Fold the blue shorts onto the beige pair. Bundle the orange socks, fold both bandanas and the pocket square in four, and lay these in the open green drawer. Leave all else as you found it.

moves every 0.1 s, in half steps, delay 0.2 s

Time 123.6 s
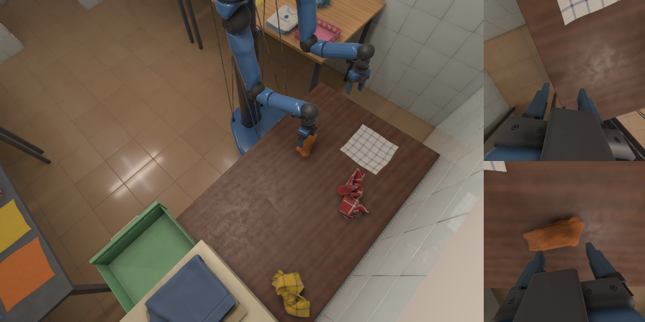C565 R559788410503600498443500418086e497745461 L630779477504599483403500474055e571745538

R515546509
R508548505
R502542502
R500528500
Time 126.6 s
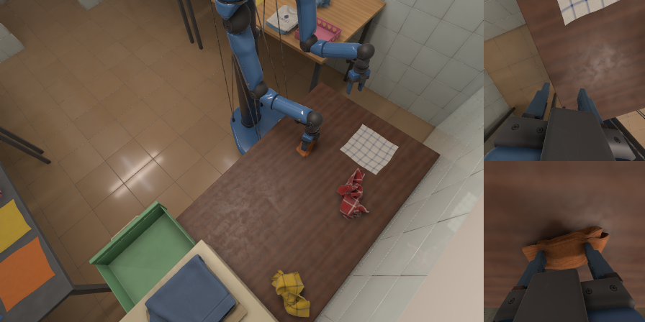C565 R564805413500600500445500417077e499745460 L630779477504599483403500474055e571745538

R498506500500500500492
hold
hold
hold
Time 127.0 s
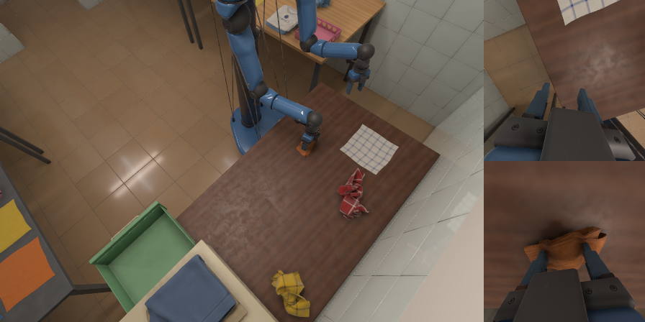C565 R564805413501600500445501417069e499745460 L630779477504599483403500474055e571745538

R498506500500500502492
hold
hold
hold
R498506500500500500492
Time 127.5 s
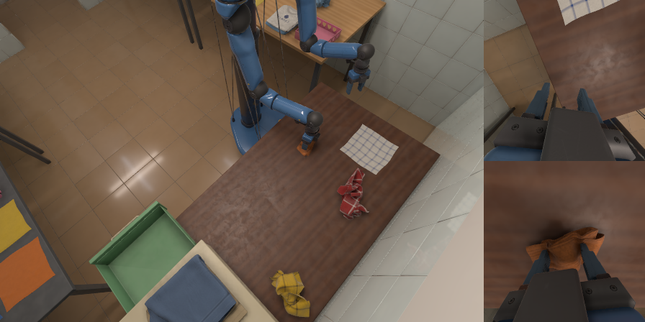C565 R564805413500600500445500417061e499744460 L630779477504599483403500474055e571745538

hold
hold
hold
R498506500500500500491
hold
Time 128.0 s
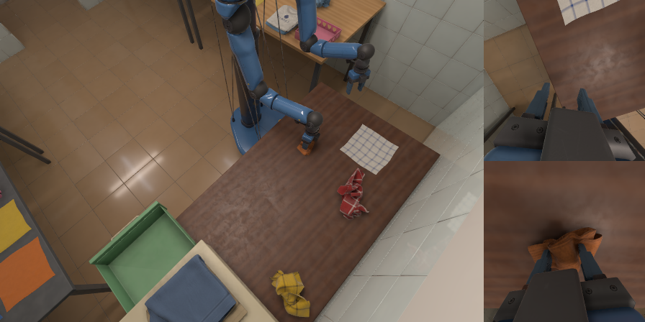C565 R564805413500600500445500417054e499745460 L630779477504599483403500474055e571745538

hold
hold
R498506500502500502492
hold
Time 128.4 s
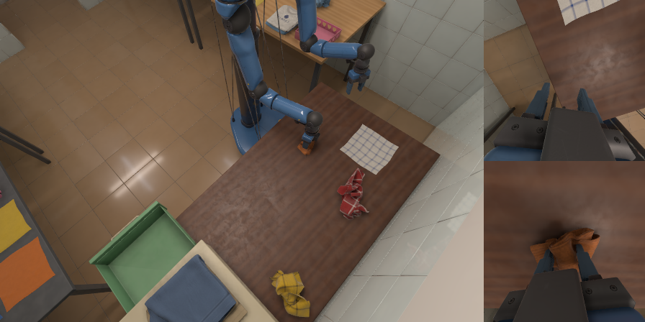C565 R564805413501600500445500417045e499745460 L630779477504599483403500474055e571745538

hold
hold
R500506500500500500492
hold
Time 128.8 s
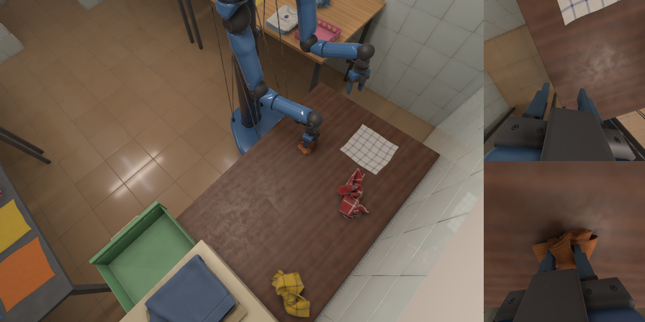C565 R564805413500600501445501417038e500744460 L630779477504599483403500474055e571745538

R498506500500500500490
R498506500500500500490
R498506500500500502492
hold
